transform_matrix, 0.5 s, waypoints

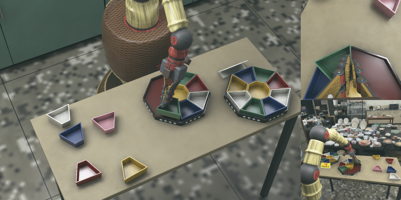R 583 -254 867, 15 -36 -92, -96 -26 -5, 3. Camera 1572 -971 2439, -51 34 -79, 56 83 -1
matrix: 0.223 -0.963 0.150 0.583 -0.894 -0.263 -0.363 -0.254 0.389 -0.053 -0.920 0.867; gripper: 0.003

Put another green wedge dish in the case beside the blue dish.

matrix: 0.223 -0.963 0.151 0.582 -0.893 -0.264 -0.364 -0.251 0.390 -0.054 -0.919 0.854; gripper: 0.000
